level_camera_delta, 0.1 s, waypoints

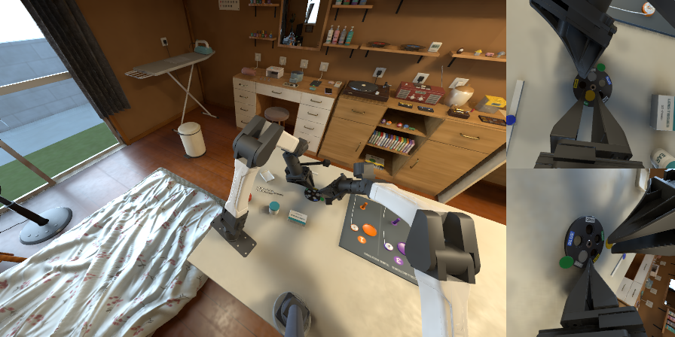R 310 633 474, -44 69 58, -48 -73 50, 0. L 268 603 479, 44 87 -23, -48 1 -87, 17. Camera 647, 0 71 70, 100 0 0

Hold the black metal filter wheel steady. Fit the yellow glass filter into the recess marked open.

R500499499500501499500 L489509487500500500499
